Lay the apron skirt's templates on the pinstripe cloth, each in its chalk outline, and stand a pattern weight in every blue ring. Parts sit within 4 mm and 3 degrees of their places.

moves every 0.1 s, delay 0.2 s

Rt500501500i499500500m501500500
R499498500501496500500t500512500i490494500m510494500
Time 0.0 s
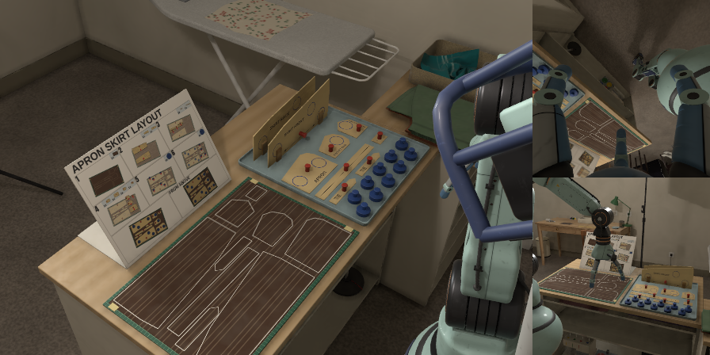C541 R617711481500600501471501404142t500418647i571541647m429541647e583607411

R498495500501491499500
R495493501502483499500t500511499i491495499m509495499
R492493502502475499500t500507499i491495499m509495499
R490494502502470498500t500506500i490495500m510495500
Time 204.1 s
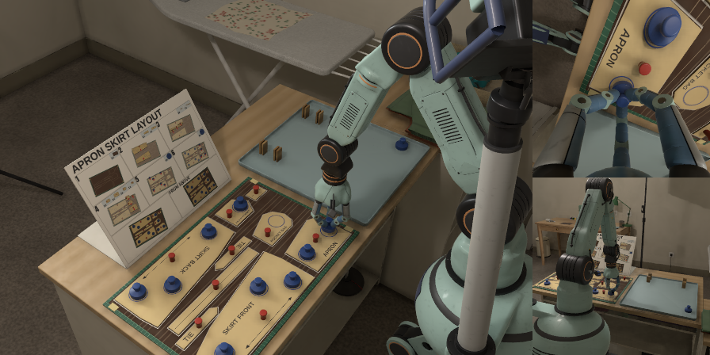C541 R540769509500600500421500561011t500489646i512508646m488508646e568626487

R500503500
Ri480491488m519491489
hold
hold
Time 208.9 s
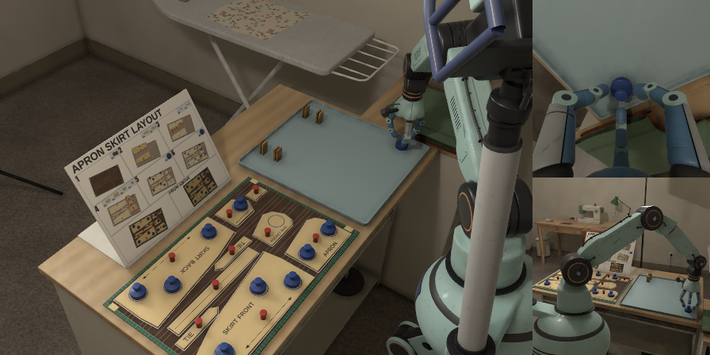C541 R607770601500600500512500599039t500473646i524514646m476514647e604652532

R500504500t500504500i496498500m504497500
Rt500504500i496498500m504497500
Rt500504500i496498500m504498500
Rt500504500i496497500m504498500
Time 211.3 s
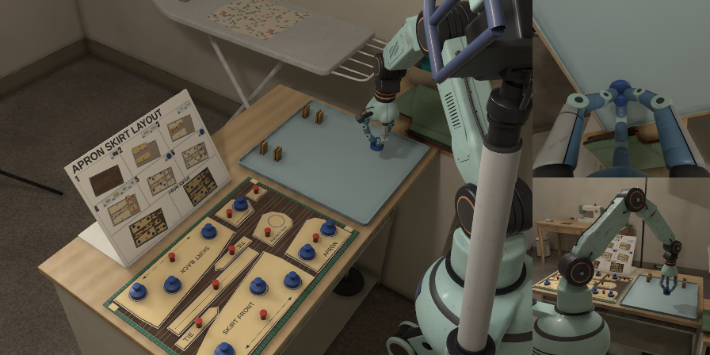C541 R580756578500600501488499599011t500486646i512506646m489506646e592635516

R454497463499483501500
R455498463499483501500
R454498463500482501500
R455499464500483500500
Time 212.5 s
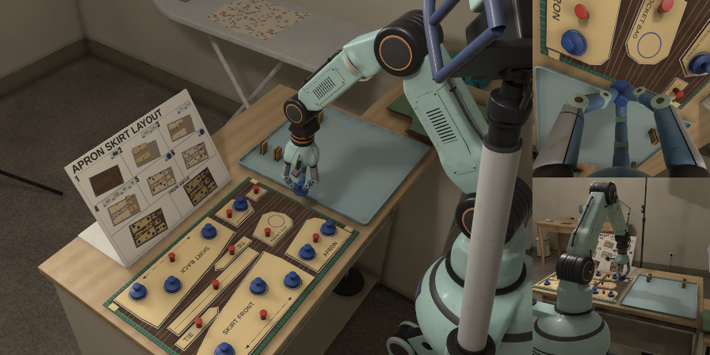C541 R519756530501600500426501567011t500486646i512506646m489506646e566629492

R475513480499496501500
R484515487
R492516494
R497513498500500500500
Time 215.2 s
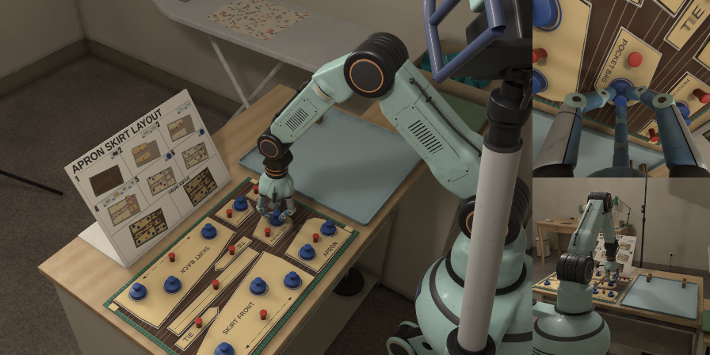C541 R505771518500600500421500561017t500482646i514507646m487507646e552641491

R500491500t500490500m489507500
R500486500
R502479499
R506473497
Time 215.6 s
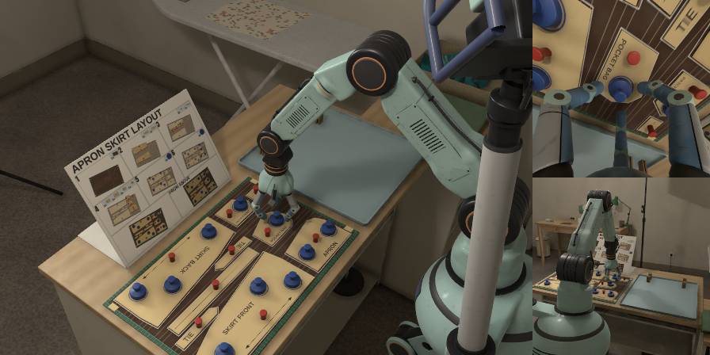C541 R505769518500600500421500561055t500463646i530517646m470517646e553639490

R511468494
R515462491
R520458488
R522459487499500499500
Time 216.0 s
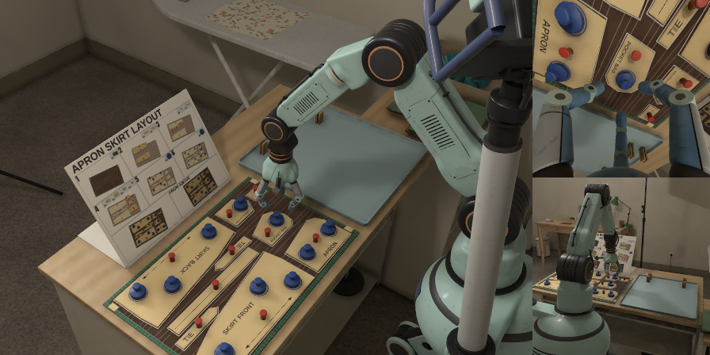C541 R508755517500600500421500561057t500464647i532518646m469518646e559631486

R522464487
R518476490
R514487492
R507495496
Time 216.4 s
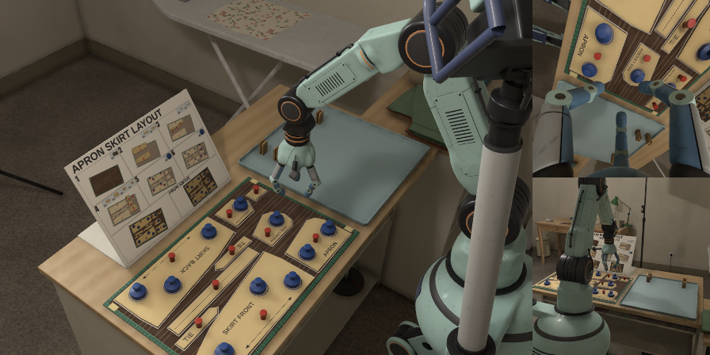C541 R517738511500600500421500561057t500464647i532518646m469518646e573619478

R502499499500500499500
hold
hold
hold
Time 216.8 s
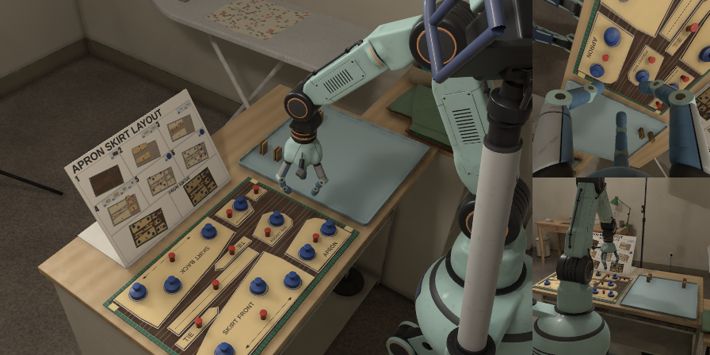C541 R520736510501600499420501561057t500464647i532518646m469518646e577617476

hold
hold
hold
hold
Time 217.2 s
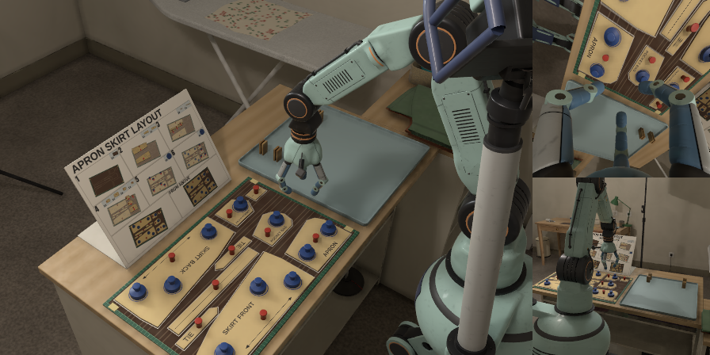C541 R520736510501600499421501561057t500464647i532518646m469518646e577617476

hold
hold
hold
hold
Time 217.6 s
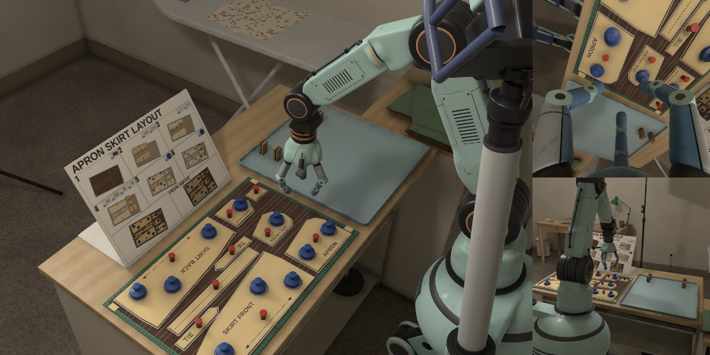C541 R520736510501600499421501561057t500464647i532518646m469518646e577617476

done
